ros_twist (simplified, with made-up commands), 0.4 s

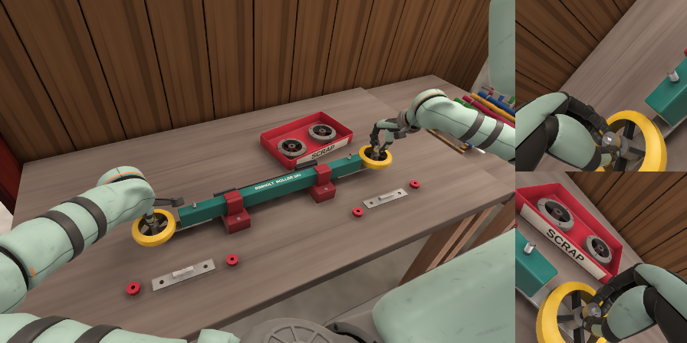R 530 -330 99, 0 0 -100, 100 -1 0, 12, tips 13 27 104, 18 54 105, 3 51 104. L 534 323 98, 0 0 -100, -100 1 0, 12, tips 13 -26 104, 18 -52 105, 3 -50 104. Base. Camera 40 282 636, 67 -31 -67, -41 -91 1

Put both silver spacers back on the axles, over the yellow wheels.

right_twist: {linear: {x: 0.000, y: 0.002, z: -0.019}, angular: {x: 0.00, y: 0.00, z: 0.00}}
right_gripper: {position: 0.000}
right_thumb: {thumb_x: 0.000, thumb_y: 0.000, thumb_z: 0.000}
right_index: {index_x: 0.000, index_y: 0.000, index_z: 0.000}
right_middle: {middle_x: 0.000, middle_y: 0.000, middle_z: 0.000}
left_twist: {linear: {x: -0.001, y: -0.001, z: -0.019}, angular: {x: 0.00, y: 0.00, z: 0.00}}
left_gripper: {position: 0.000}
left_thumb: {thumb_x: 0.000, thumb_y: 0.000, thumb_z: 0.000}
left_index: {index_x: 0.000, index_y: 0.000, index_z: 0.000}
left_middle: {middle_x: 0.000, middle_y: 0.000, middle_z: 0.000}
cmd_vel: {linear: {x: 0.000, y: 0.000}, angular: {z: 0.000}}
